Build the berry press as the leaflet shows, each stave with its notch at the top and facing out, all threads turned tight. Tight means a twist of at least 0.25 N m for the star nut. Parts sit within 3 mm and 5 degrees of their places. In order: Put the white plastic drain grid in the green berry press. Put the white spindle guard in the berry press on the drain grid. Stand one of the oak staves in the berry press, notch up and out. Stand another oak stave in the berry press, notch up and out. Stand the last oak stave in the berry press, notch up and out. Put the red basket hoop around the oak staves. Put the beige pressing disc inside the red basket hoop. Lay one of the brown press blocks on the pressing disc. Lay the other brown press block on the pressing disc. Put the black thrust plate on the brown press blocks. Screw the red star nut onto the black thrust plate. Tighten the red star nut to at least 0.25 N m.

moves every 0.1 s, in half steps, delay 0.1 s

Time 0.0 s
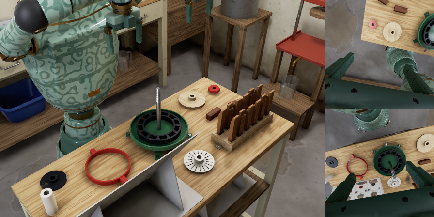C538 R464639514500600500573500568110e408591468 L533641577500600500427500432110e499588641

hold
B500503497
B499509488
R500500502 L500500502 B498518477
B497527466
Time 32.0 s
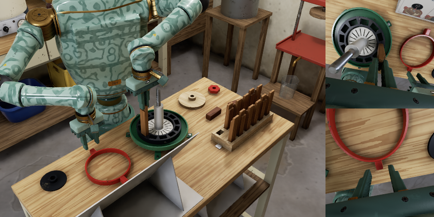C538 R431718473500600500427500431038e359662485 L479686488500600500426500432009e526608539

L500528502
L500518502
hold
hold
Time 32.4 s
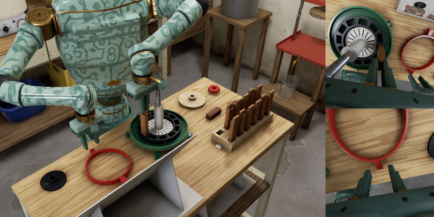C538 R431718474500600500427500431038e359662485 L479690488500600499426500432009e526611538

hold
L500500500500500500500
hold
hold
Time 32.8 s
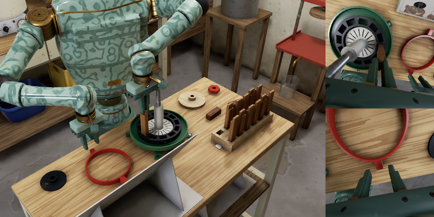C538 R431718474500600500427500431038e359662485 L479690488500600500426500432009e526611538

L500500500
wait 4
L500500502500500500517
hold
hold
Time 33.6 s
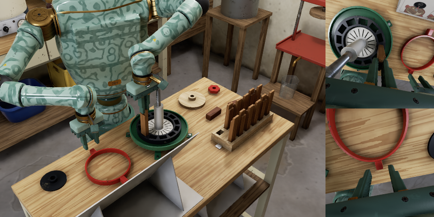C538 R431718474500600500427500431038e359662485 L479690488500600500426500432013e526611538

hold
L498494500
L500484500
L502470501500504498500
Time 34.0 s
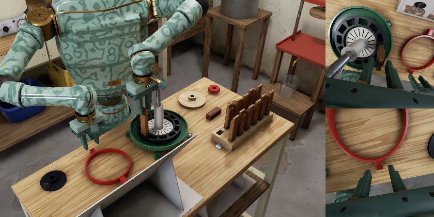C538 R431718473500600500427500431038e359662485 L479689488500600500426500432026e526611538

L511454503500518498500
L527448508500532500500
L561458513500548500500
L593474518500558500500
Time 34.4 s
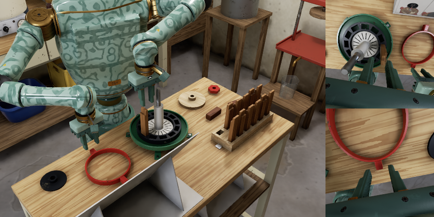C538 R431718473500600500427500431038e359662485 L483680489500600499416500445026e529607541

L613492521502562500500
L619500522502562500504
L617508524502560500500
L619510524502556500500
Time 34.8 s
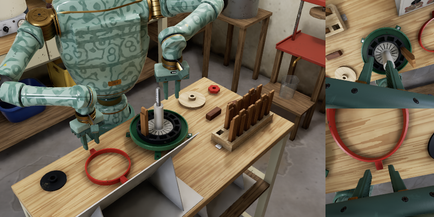C538 R431718473500600500427500431038e359662485 L507678493499600499401499487030e545612552

L619514524500556498500
L619516524500556498500
L619518524501556498500
L617518522502556500500
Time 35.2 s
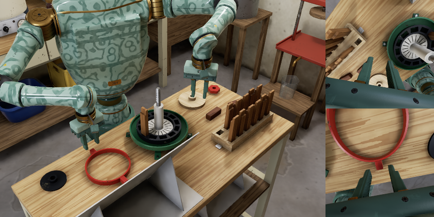C538 R431718474500600500427500431038e359662485 L532681498499600499404499528030e557621564

L613520521500554500500
L604520521500552498500
L581522517500542498500
L552524510500532498500
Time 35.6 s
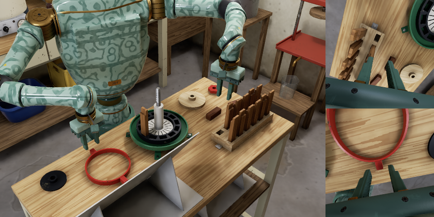C538 R431718474500600500427500431038e359662485 L554686502499600500421499562030e563629574

L524534504500522498500
L509542502500516498500
L500546500
L498538500
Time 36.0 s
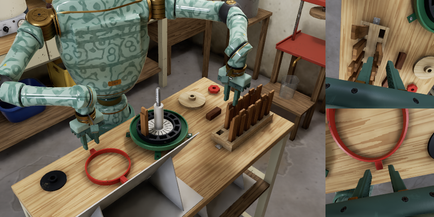C538 R431718473500600500427500431038e359662485 L559693503499600500432499573030e564634576

L498522500
L498506500500500500470
hold
hold
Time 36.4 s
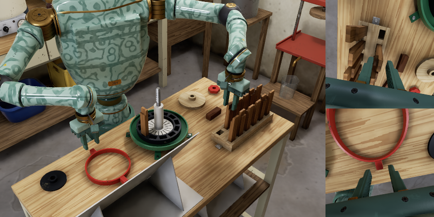C538 R431718474500600500427500431038e359662485 L559698503499600500432499573012e564637575

hold
hold
hold
L500478502
L500456502
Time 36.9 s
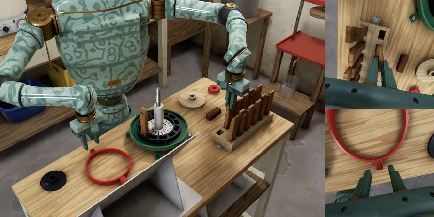C538 R431718473500600500427500431038e359662485 L559697503499600500432499573009e564636575

L498446500500504500500
L491448498500510500500
L469452491500520500500e494470491
L441452486500528500500e489468480
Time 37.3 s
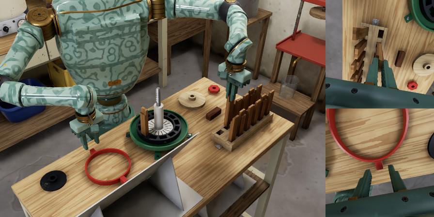C538 R431718474500600500427500431038e359662485 L558687503499600500436500576009e564632575

L412448479500538500500
L394444471500544500500
L385444469500546500500
L381446470500546500500
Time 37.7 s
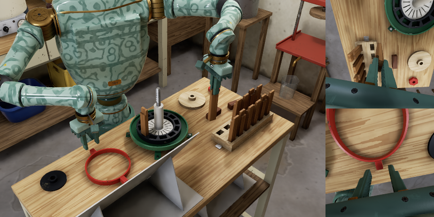C538 R431718474500600500427500431038e359662485 L539676497500600500460500591009e561626569

L381446470500546500500
L381446470500546500500
L383448470500546500500
L383448470500546500500
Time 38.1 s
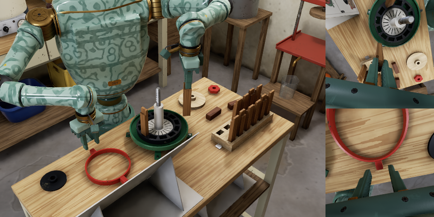C538 R431718473500600500427500431038e359662485 L514665491500600500492500600009e551619556

L385450471500544502500
L394454473499542502500
L418466479498532500500
L447478487498520500500
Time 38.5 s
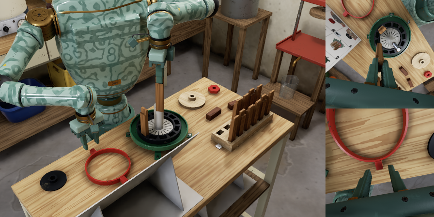C538 R431718473500600500427500431038e359662485 L492655485499600501524499597009e535613543

L476488494498510500500
L492496500
hold
hold
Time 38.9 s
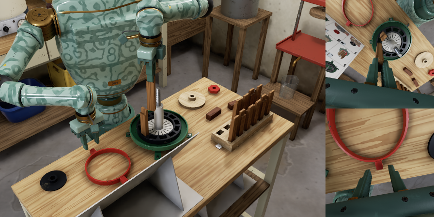C538 R431718473500600500427500431038e359662485 L487653483500600500530500595009e530612540

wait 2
L504518499502500500500
L504542499
L504572499502498500500
L502592500
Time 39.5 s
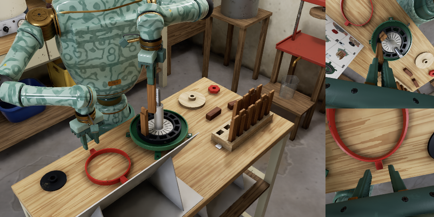C538 R431718474500600500427500431038e359662485 L487658483500600501530499595009e531615539

L500602500
L499598502
L499574502
L500548502
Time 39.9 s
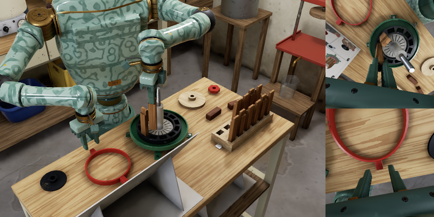C538 R431718473500600500427500431038e359662485 L487678483500600502529499596009e533628538

L500534502
L499530502
L498530500
L500528500
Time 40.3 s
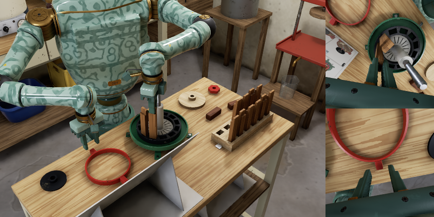C538 R431718473500600500427500431038e359662485 L487687483499600501529499596009e534634538

L500518502
hold
hold
hold
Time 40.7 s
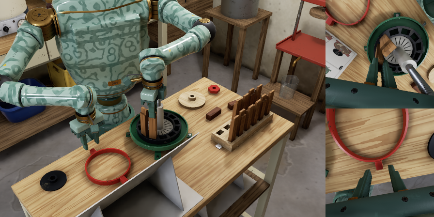C538 R431718473500600500427500431038e359662485 L487691483499600501529499596009e534636538

L500500500500500500517
hold
hold
hold
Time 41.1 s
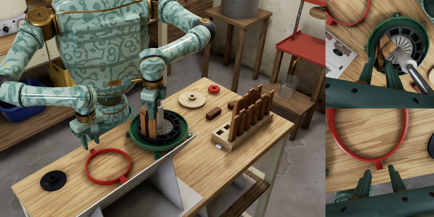C538 R431718473500600500427500431038e359662485 L487691483499600501529499596026e534637538

L499488502
L499472502
L502460501500498500500
L509460504500492500500
L528468514500486500500
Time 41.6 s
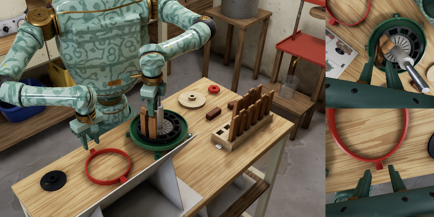C538 R431718473500600500427500431038e359662485 L487686483499600501529499596026e534633538

L556480527500480500500
L584488539500474500500
L602494546500468500500
L612498550500468500504
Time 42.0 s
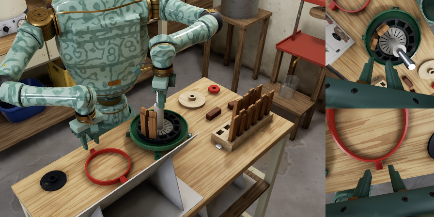C538 R431718473500600500427500431038e359662485 L498682488499600501515499599026e543629545

L614500550502468500500
L614502550502468500500
L614504552502468500500
L614504552500468500500
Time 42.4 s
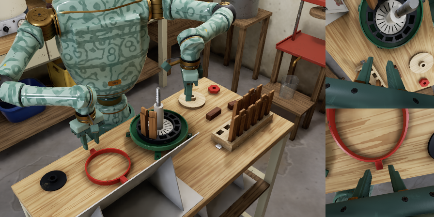C538 R431718473500600500427500431038e359662485 L521682498499600500491499600030e557629561

L612504552500468500500
L612506552501468498500
L612508550501468498500
L612508550502468500500
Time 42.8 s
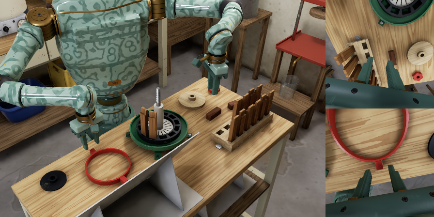C538 R431718474500600500427500431038e359662485 L545683509499600500469500595030e565631579

L612506550500468500500
L612508550500470498500
L607510549500470498500
L591514541502472500500
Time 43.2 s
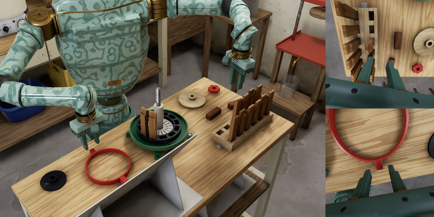C538 R431718474500600500427500431038e359662485 L569684519499600500448500585030e568633592

L567516530502476500500
L542522518500484498500
L518534508500490498500
L503544503500494498500
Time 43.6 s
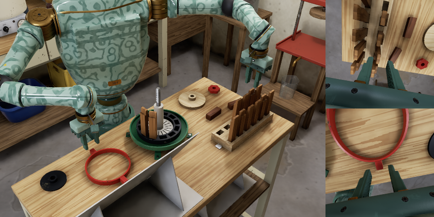C538 R431718473500600500427500431038e359662485 L584688526499600500434499575030e569635597

L498544500
L498532500
L500516500500500500500
L500502500500500500470
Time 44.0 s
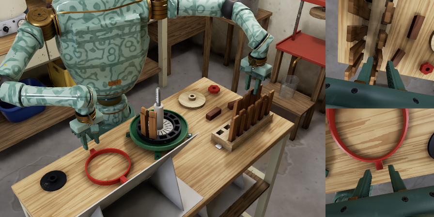C538 R431718473500600500427500431038e359662485 L584697527499600500432499573030e569638597

hold
L498498500
hold
hold
hold
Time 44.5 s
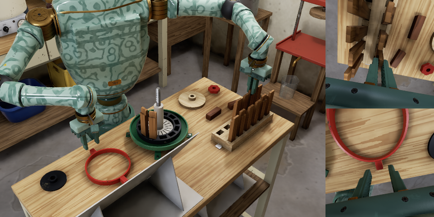C538 R431718474500600500427500431038e359662485 L584697526499600500432499573009e569638597

L500480500
L500456500
L498424500500502500500
L499402502500506500500
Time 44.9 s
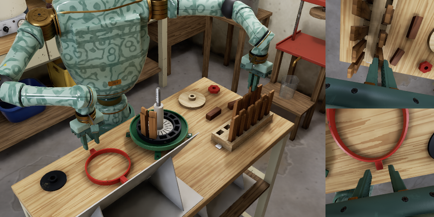C538 R431718473500600500427500431038e359662485 L584692526499600500432500573009e569637597

L500384502500512500500e498456492
L498378499500514500500e496450483
L483378492500516500500e493450479
Re500496500 L463388483500516500500e488448470
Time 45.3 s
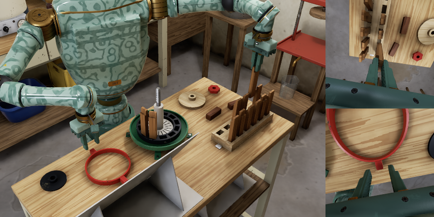C538 R431718473500600500427500432038e359662485 L584668526500600500438500579009e569629596

L434416469502516500500
L411448457502516500500
L394476448500516500500
L388492448500516502500
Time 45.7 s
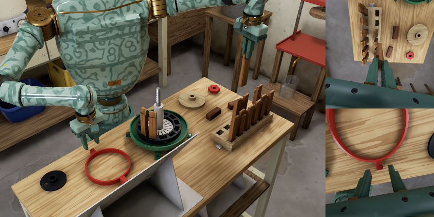C538 R431718473500600500427500431038e359661485 L569653519500600500448500585009e566619589

L386498448500514502500
L385500446500514502500
L385502446498514500500
L387502446498514500500
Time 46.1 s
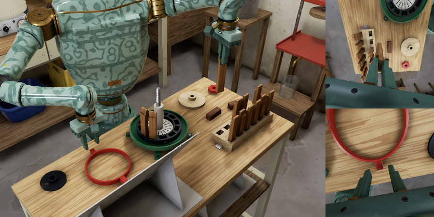C538 R431718473500600500427500431038e359661485 L546652507500600501457499590009e562615577

L387500446499514502500
L387500444499514502500
L385500446498514500500
L385500446498514500500
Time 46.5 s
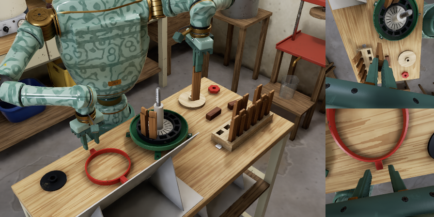C538 R431718473500600500427500431038e359661485 L522653496500600501467499594009e553612562

L390500449498514500500
L399500451498512500500
L425500463498510500500
L450500475
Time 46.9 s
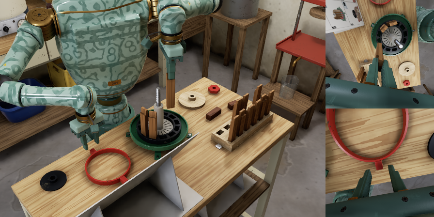C538 R431718473500600500427500431038e359661485 L500653485500600501476499597009e539611547

L476500487499502502500
hold
hold
L500498502
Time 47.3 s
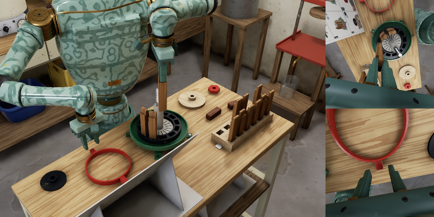C538 R431718473500600500427500431038e359661485 L496653483499600500477500597009e534611543

L500502502
L500518502
L500540502501500498500
L500570500
L498594500
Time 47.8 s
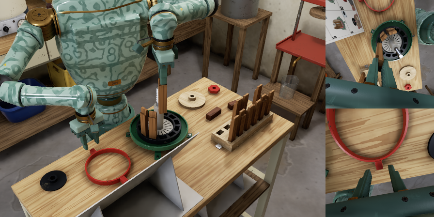C538 R431718474500600500427500431038e359661485 L496657483500600500477499597009e535613543

L500604502
L500596502
L500572502
L499550502
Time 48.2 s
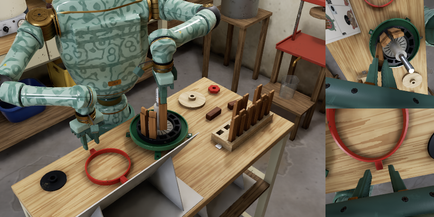C538 R431718473500600500427500431038e359662485 L496678483500600501477499597009e538626541

L498536500
L500530500
L500530502
L500528502
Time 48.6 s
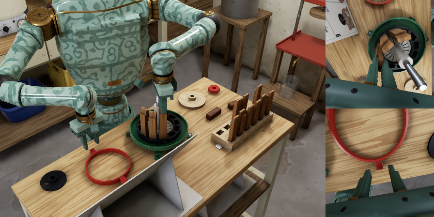C538 R431718473500600500427500431038e359661485 L496687483500600501477499597009e538632541

L500518502
hold
hold
L500500500500500500517
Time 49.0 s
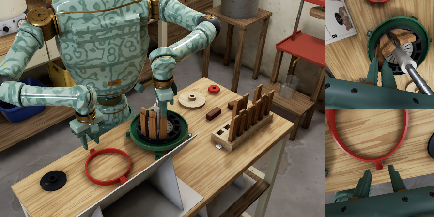C538 R431718473500600500427500431038e359661485 L496691483500600501477499597009e539634541

hold
hold
hold
L499494502
L499478502
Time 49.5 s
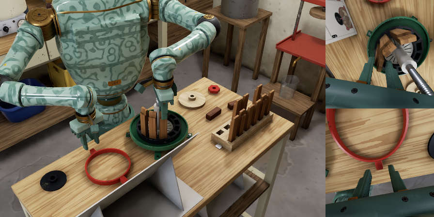C538 R431718473500600500427500431038e359661485 L496691483500600501477499597026e539634541

L500462502
L509458502500496500500
L523464502500492500500
L555474507500486500500
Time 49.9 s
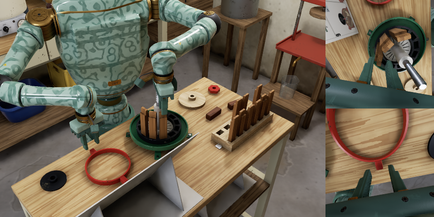C538 R431718473500600500427500431038e359661485 L497685483500600501476499597026e539630542

L588484513500480500500
L612494517500478500500
L622502517500478500504
L626506518500478500500
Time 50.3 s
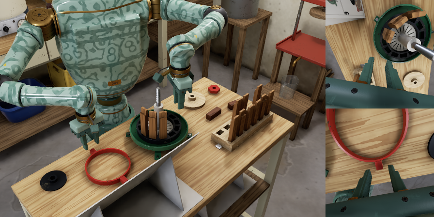C538 R431718473500600500427500431038e359661485 L513681485500600500464500593026e547628549

L626506518500476500500
L626508518500476500500
L624510516500478498500
L624512516500478498500
